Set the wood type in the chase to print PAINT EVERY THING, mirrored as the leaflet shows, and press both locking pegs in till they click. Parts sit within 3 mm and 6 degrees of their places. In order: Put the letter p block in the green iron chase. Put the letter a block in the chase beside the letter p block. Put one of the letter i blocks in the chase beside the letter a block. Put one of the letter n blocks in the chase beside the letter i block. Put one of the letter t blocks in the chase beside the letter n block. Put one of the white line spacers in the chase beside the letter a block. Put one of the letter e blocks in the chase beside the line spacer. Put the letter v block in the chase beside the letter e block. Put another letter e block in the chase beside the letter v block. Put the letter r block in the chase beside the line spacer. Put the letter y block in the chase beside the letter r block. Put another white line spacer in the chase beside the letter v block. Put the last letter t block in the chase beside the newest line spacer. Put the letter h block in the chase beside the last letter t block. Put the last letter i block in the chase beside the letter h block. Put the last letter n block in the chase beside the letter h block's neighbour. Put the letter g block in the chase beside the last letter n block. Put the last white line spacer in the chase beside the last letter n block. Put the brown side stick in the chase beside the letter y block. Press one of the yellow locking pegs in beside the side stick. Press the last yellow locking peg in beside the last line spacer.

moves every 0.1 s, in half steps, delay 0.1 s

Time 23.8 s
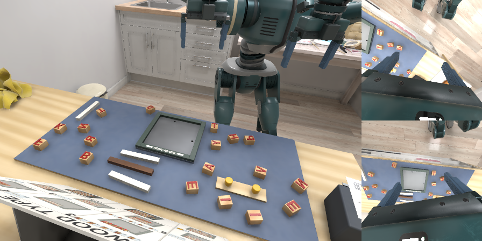C537 R519545410501600499600499508110e473502469 L593550394500600500600500507110e664507415

hold
B501499499
B503495495
B505489491
B508484486
B511479482
B514475478
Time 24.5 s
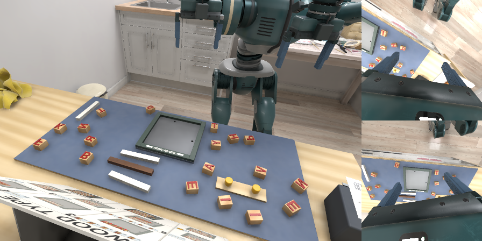C537 R513545410500600499600500505110e469502470 L587550392500600500600500505110e658507411

B515471474
B516468471
B517465469
B519464468
B519463467
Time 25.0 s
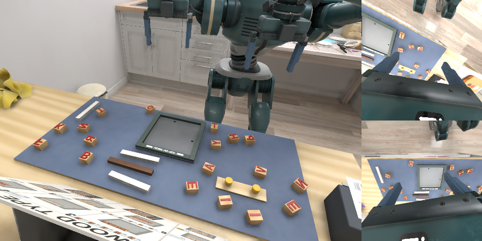C537 R489545410500600499600499495110e451502474 L561550385500600500600500495110e634507397

B519462467
B518463468
B518465469
B517467471
B516470473
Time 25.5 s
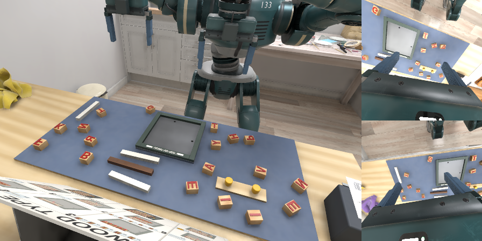C537 R460545413501600499599499483110e430502481 L527551379500600500598500483110e602507382

B514473476
B511478480
B509482485
B507487489
B504493493
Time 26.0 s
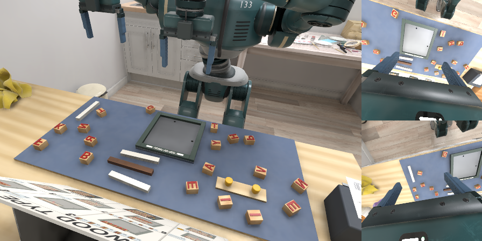C537 R440545418501600499597499475110e416502488 L505550378500600500597500474110e579507375

hold
hold
hold
hold
hold
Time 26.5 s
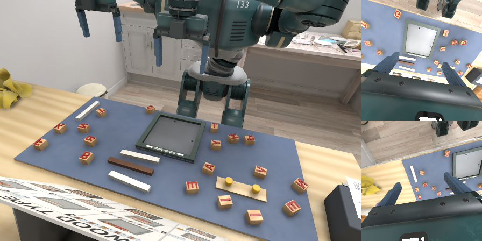C537 R438545419500600499597499474110e414502489 L502550378500600500596500473110e576507374

R500500500500502500500
R497500500500506500500
R491502502499512498500
R487504503499520498500e497510510
R482506504499530498500e500506513
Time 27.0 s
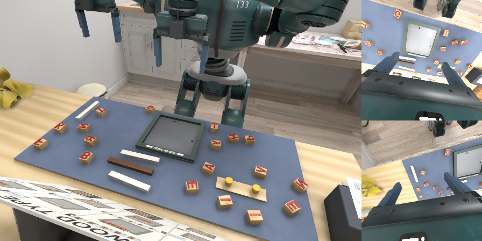C537 R437545419501600499595499470110e414503490 L502550378500600500596500473110e576507374

R480510503499538498500e498510514
R477512503498546497500e497518515
R473514504496552495500e498520517
R470518504498556494500e498522517
R470522504498562494500e497526515
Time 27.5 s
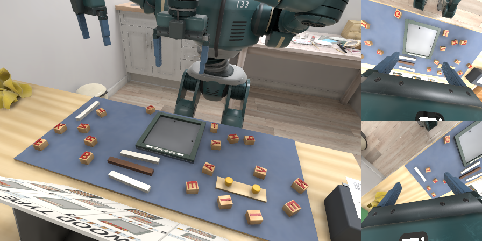C537 R431548419503600496577495437110e413507494 L502551378500600500596500473110e576507374

R470524504499568493500e496530514
R471528502501570492500e495534509
R473532501503572490500e495534507
R475536497504576492500e494536502
R479538493504576492500e494534499
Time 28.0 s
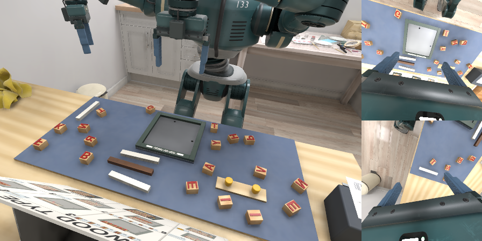C537 R423555420508599493524491403110e412515497 L502551378500600500596500473110e576507374

R483540491505576491500e493536495
R486540488507576489500e493536491
R490540485508574491500e492532483
R492540481509574493500e492530481
R495538481511570494500
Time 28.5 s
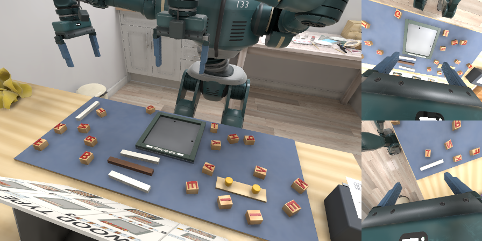C537 R419565417512599492455498411110e410525495 L502550378500600500596500473110e576507374

R497536480512568496500
R499534476512566498500e494520474 Le501500502
R499530476510562500500e494514474
R499526473510562503500e495506471 Le500502500
R500526477511558504500e495506471
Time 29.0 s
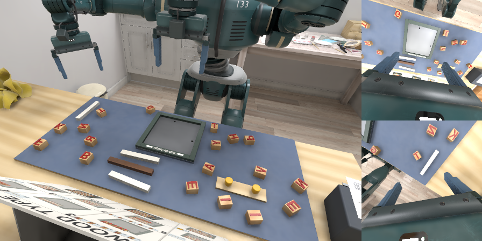C537 R418574412513599494415508449110e409531489 L502550378500600500596500473110e576507374

R497520477508554507500e494504474
R498518481508548507500e496500475
R496512482506542508500e497496477
R496508485505536506500e497496480
R496508488502532506500e498496484
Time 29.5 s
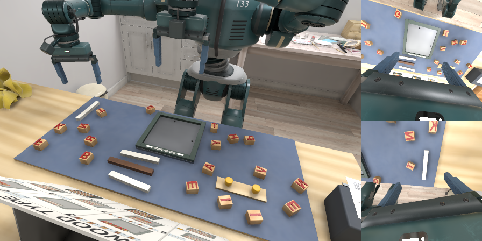C537 R417580406506600498400506497110e408531481 L502550378500600500596500473110e576507374

R494506489502526506500e497496487
R495504491502520506500e498496488
R496502495501516504500e499496493
R498500497500510503500
R499500498501504502500
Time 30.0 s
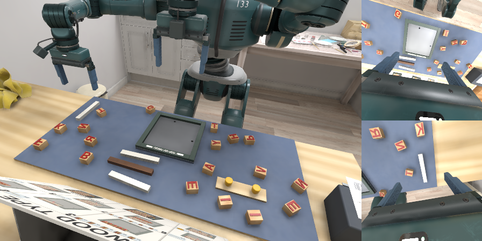C537 R416581403501600500403501523110e408530478 L502550378500600500596500473110e576507374

hold
hold
hold
R501544502500500500460 L507506499500498500460
R501586502500500500460 L520516499500498500460
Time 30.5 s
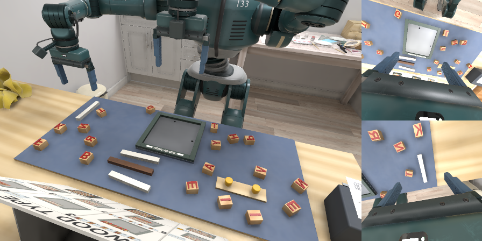C537 R416581402500600500403500526110e408530477 L502550378500600500596500473110e576507374

R501598502500500500460 L546538497500494500460
R500582500 L570558495500490500460
R500546500 L587572494500488500460
R500514500497500500460 L597578494500488500460
R501500502497500500460 L600580494500488500468e602536496
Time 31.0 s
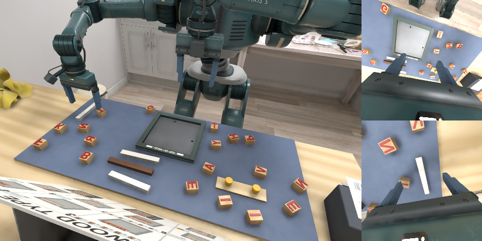C537 R416601402500600501404500526103e408534476 L513560377500600500598500479078e591514370

R501500502500500500460e498494501 L600580494502488499500
R500500500500500500460 L600580494502486499500
R499498498500500500460 L600582494500486500500
R500500500500500500466 L600582494500486500500
R500500500 L595576494502488499500
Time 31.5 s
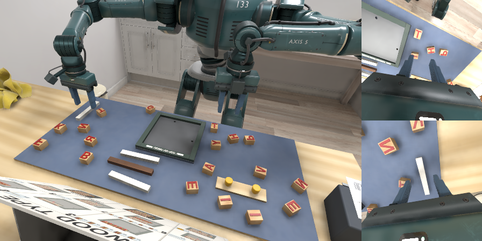C537 R416602402500600500403500526053e408533476 L543584376500600500600500492041e618525372

L583568495502490499500
L569554496499492498500
L544534498499494498500
L522518498
hold
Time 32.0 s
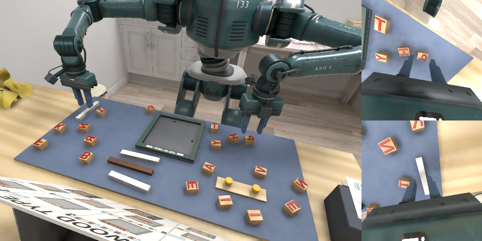C537 R416602402500600499404500526028e408533476 L563600375500600500600500501041e637533380

hold
hold
hold
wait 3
L497512500
L497526500500498500500e495506497
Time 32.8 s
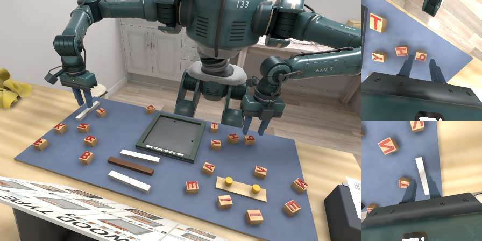C537 R416602402500600499404500526028e408533476 L564601374500600500600500501041e638533380

L497532500e495510497
L497528500500500500484e495508497
L500518500
hold
L500500500
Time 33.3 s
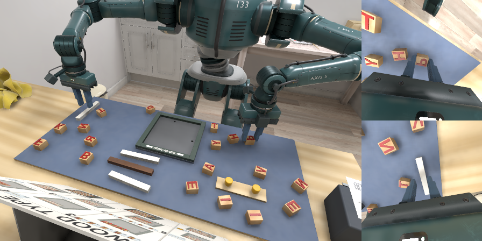C537 R416602402500600499404500526028e408534476 L563608374500600500600500502030e636535379

L500498500498500501493
L500482500
L497464500
L490454500500506500500
L479454499502514499500
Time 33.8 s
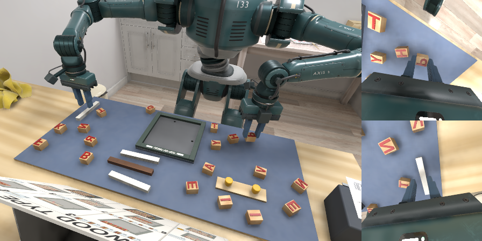C537 R416602402500600499404500526028e408533476 L563604374500600499600500502029e637534380

L449464494502532499500
L419478491500550500500
L397486490500564500500e401490456
L389488489500570500500e392490463
L386490488500572500500e391496472
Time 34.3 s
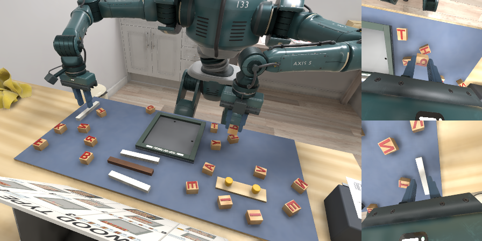C537 R416602402500600500404500526028e408534476 L544595372501600500592500460029e621530372

L385492487500574503500e388500482
L383496488500574503500e389502492
L384500490498574501500e388504500
L386506488498574501500e389508509
L385508487498574501500
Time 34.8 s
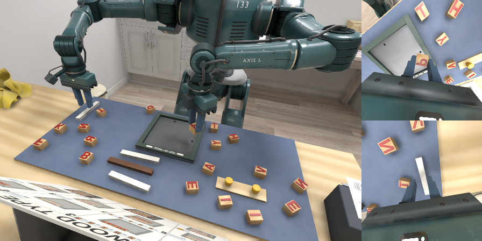C537 R416602402500600500404500526028e408534476 L513594369500600500545500411029e590530368

L388512487498572501500
L390514488498570501500
L404516489498560501500
L423516490498550501500
L451510493498532501500
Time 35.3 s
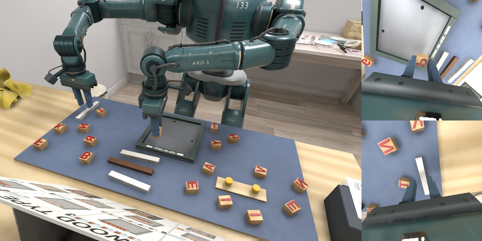C537 R416602402500600499404500526028e408534477 L486597367501600501489501401029e560534377

L475506494498516501500
hold
hold
L502500499
L500500500
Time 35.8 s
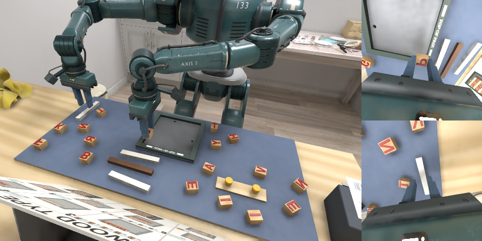C537 R416602402500600499404500526028e408534477 L479598366500600500474500404029e553536381

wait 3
L498504501500502500500
L500508503
L500516503
L500522500
L500526500e495508504
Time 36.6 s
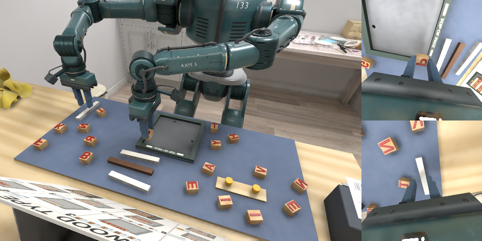C537 R416602402500600499404500526028e408534477 L479600366500600500473500404029e552537382

L498528501e494508505
L496520498
L495510497
hold
L500500500500500500510
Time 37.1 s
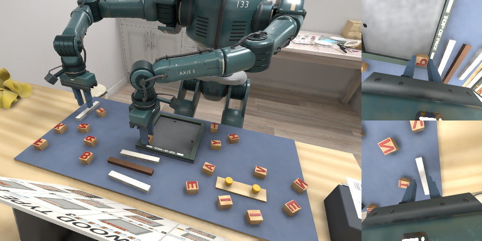C537 R416602402500600499404500526028e408533476 L478606366500600500473500404029e551539383

L500500500500500500508
hold
hold
L500498500
L500488500
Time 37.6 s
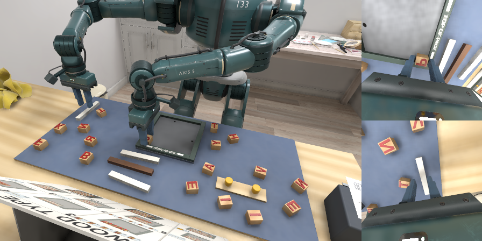C537 R416602402500600499404500526028e408533476 L478606366500600500473500404037e551539383

L502476499
L509474495500492500500
L524478489500480500500
L553480473500456500500
L582482458501432502505e585482453
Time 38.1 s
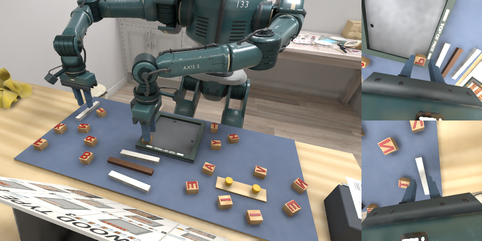C537 R416602402500600499404500526028e408533476 L482600364500600500484500401037e554536381

L603486446501412502500
L615492442502402499500
L618500442502402499500
L613508443502404499500e599496480
L601516450502416499500e587500490
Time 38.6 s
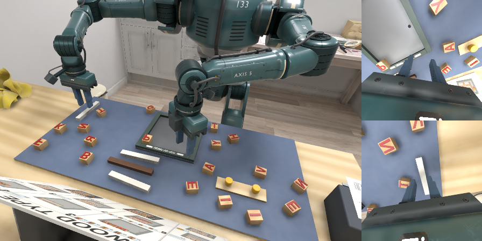C537 R416602402500600499404500526028e408533476 L508598351500600500555500417042e580534370

L581516461500432500500e567502495
L550512476500456500500
L526508487502478499500
L509502495502492499500
hold
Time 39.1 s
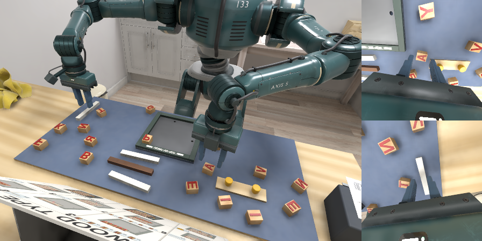C537 R416602402500600499404500526028e408533476 L526601342500600501590500457042e596534368

hold
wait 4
L497514500
L494526499
L496532501
L498528501498500501483
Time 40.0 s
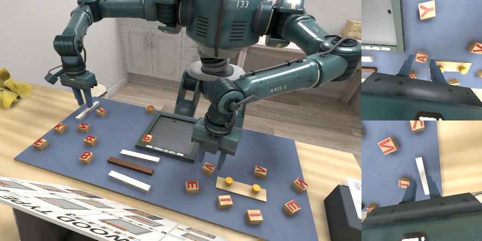C537 R416602402500600499404500526028e408533476 L526604342500600501591500457042e595536368

L500518500
hold
hold
L500496500
L500480500
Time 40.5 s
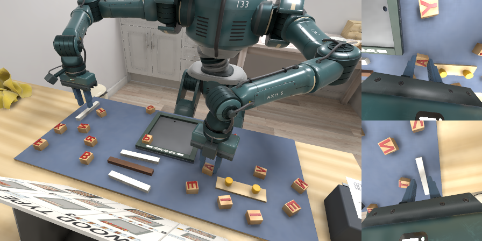C537 R416602402500600499404500526028e408533476 L526608342500600500591501458030e595538369

L498464501500498500494
L492454503500492500500
L485454510500482500500
L465466520500458500500e470478498
L444480532502432499500e450484501
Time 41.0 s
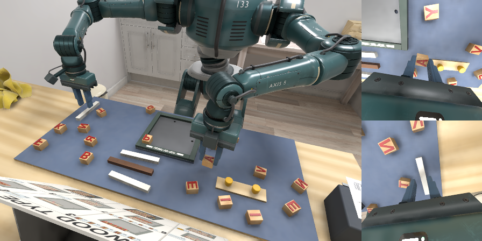C537 R416602402500600499404500526028e408533476 L524599343499600500593501464029e595534368

L429488539502416499500
L423490541500408500500
L421496545498402501500
L421500545498402501500
L421506545500402500500e426502523
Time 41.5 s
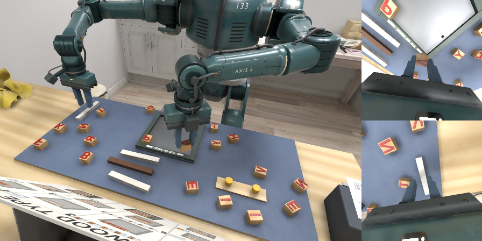C537 R416602402500600499404500526028e408534477 L506595353500600500592500539029e579532370

Re500492497 L424510543500406500500e426502526
L435514537498418501500e436506525
L447514530498434501500e452510523
L465506517498458501500
L482506509500478500500
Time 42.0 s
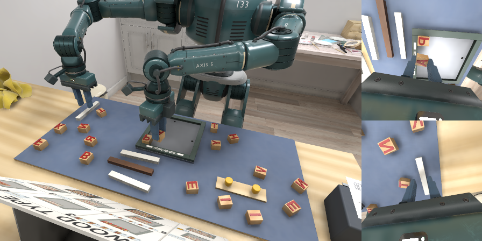C537 R416602402500600500404500526028e408533476 L488598363500600500542500591029e561534377

hold
L498500501501498502500
hold
L500500500500500500500
hold
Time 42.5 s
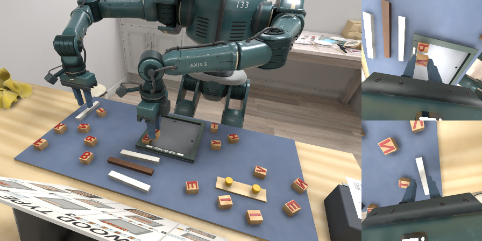C537 R416602402500600499404500526028e408533476 L485599365500600500527500596029e558534378

hold
hold
L503516500
L503530500
L502534499
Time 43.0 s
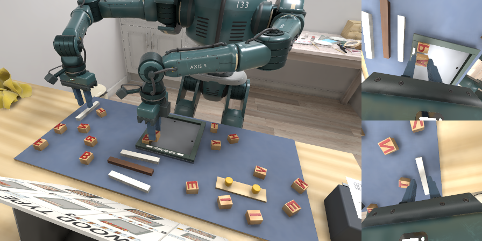C537 R416602402500600499404500526028e408533476 L485601365500600500527500596029e558535378

L500530500
L497520500
L496510498
L496504498
L499504498500498500510
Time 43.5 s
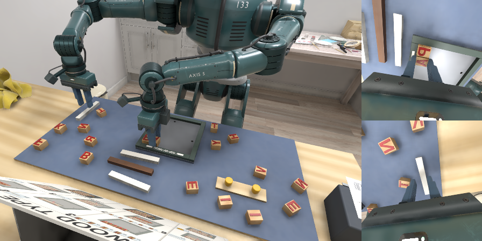C537 R416602402500600499404500526028e408533476 L485606365500600500527500596029e557539379

L499504498500498500508
L500504500500500500500
hold
L500496500
L499486498
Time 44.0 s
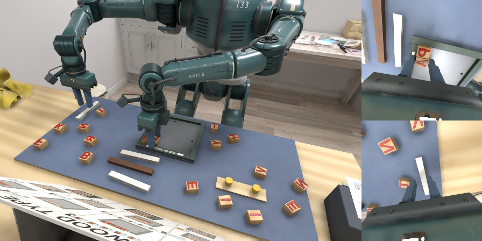C537 R416602402500600499404500526028e408533476 L484607365500600500527500596037e557539379

L502474499
L508472494500504500500
L517478486500510500500
L539484466500522500500
L563484445500534500505e554482472
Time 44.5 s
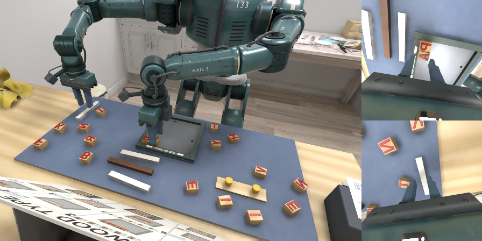C537 R416602402500600499404500526028e408533476 L487601363500600500532500595037e559536378

L580484431500542500500
L586486429500546500500
L591490425502548499500
L591492425502548499500
L590496426500550500500e561492487
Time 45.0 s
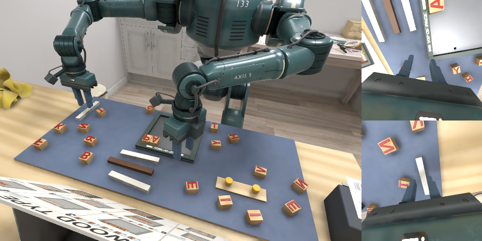C537 R416602402500600499404500526028e408533476 L509597343500600500567500574042e577533370

L588500425500550500500
L590504423500548500500
L591508425500548500500
L590510423499550498500
L585514427499548498500
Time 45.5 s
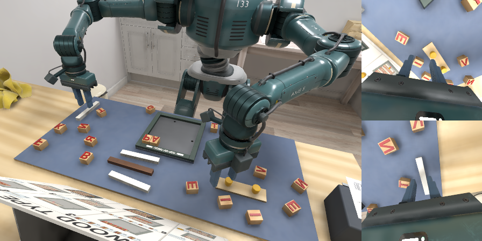C537 R416602402500600499404500526028e408533476 L533598323499600500593500537042e592534368

L575516437500542500500
L561512449500534500500
L538508467499522498500
L519506485499510498500
L506502495
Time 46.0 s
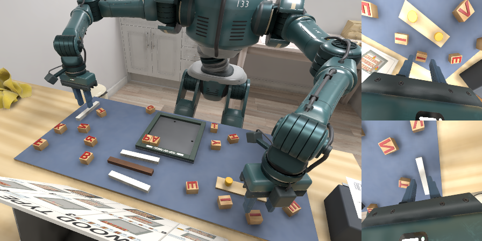C537 R416602402500600499404500526028e408533476 L549601310500600500600500508042e595537368

hold
hold
L500500500500502500500
hold
hold
hold
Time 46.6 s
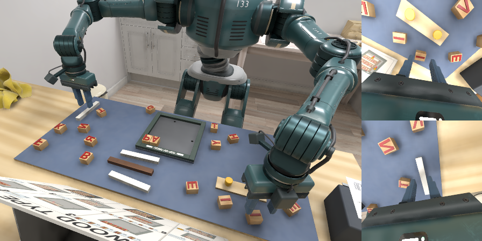C537 R416602402500600499404500526028e408533476 L550601309500600500600500506042e595537368

L496514498
L492526496
L493530498
L499528498500500500483
L500518500
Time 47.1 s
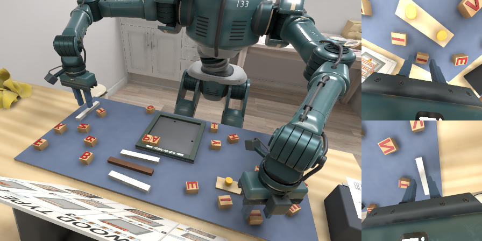C537 R416602402500600499404500526028e408533476 L549606308500600500600500506042e592539369

L500506500
hold
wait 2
L500496500500500500493
L500482500500500500504e507482499
L498464501500502500500
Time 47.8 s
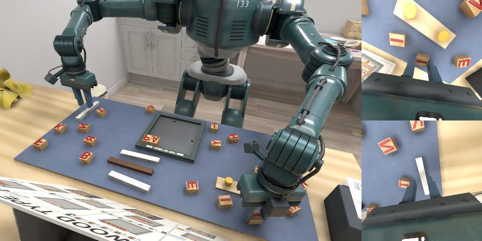C537 R416602402500600499404500526028e408533476 L549608308500600500600500506029e592540369

L493454508500506500500
L481454518500516500500
L459464538500540500500
L433476561500562500500
L416486577500576500500
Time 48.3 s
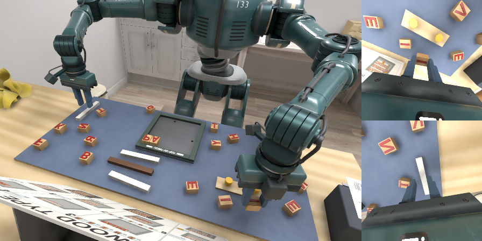C537 R416602402500600499404500526028e408533476 L546598311500600500600500496029e595534368

L408488583500584500500e474488500
L406492587502588499500e460488501
L406496587502588499500e455494505
L406502587502588499500e444502506
L406504587501586502500e438504509
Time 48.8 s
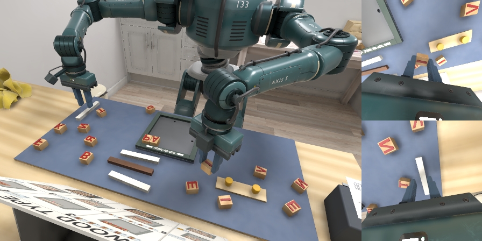C537 R416602402500600500404500526028e408533476 L523595333500600499570499429029e587532369

L406512587501586502500e432508514
L409514585500584500500e431510519
L422516572500574500500e432510521
L436516558500560500500
L460510537501538502500
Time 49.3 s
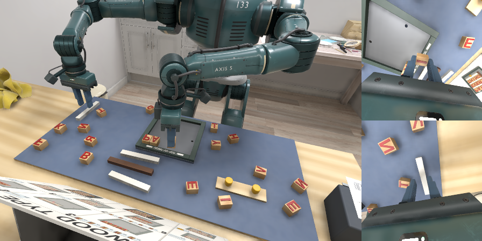C537 R416602402500600499404500526028e408533476 L496598358501600500492500400029e569534373

L479506519501518502500
L492502506
L498502501500502500500
L500500500
hold
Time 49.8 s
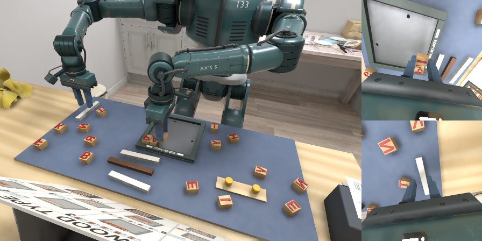C537 R416602402500600499404500526028e408533476 L490599363500600500473500404029e564535375

hold
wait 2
L500512500
L500524500
L500530500
L500526500
